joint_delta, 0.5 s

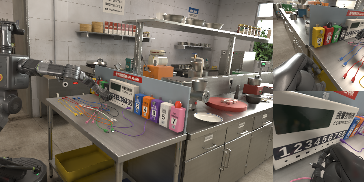R joints 49 91 -67 103 32 -62 128, 433 -620 54, 42 -5 -91, 11 -99 11, 1, tips 18 34 106, 20 56 108, 7 45 62, -10 43 56, -22 42 51. L joints 65 8 -31 57 79 -83 -3, 574 -17 134, -47 -47 -74, -71 70 0, 13, tips 15 -27 124, 15 -66 125, 6 -44 74, -10 -41 66, -21 -39 59. Torso joints 251. Base. Camera -1091 -1431 526, 92 34 -21, 36 -93 6

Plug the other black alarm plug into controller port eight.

R478516495395528399597499t500508496i501491495m500499501r500500500l501499501 L500500500499500500500501t500500499i500499500m500500500r500500500l500500500 B500500500
